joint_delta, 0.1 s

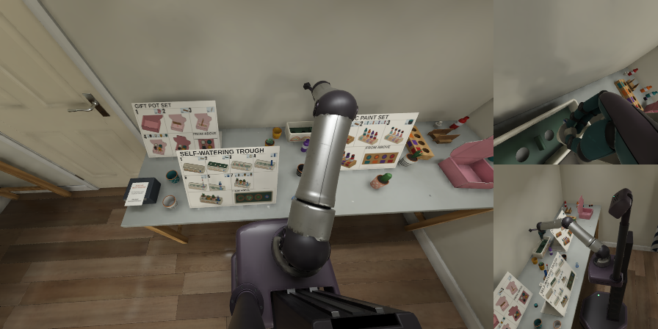R joints 20 60 -2 54 -34 43 62, 713 -310 959, -1 -1 -100, 48 -88 0, 7, tips 15 34 124, 24 57 125, 6 56 125, -10 43 56, -22 42 51. Torso joints 716. Base. Camera 14 148 1588, 54 -4 -84, -6 -100 0

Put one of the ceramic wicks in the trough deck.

R506568488468496454510493t501512497i498493497m500493497r500500500l501499501
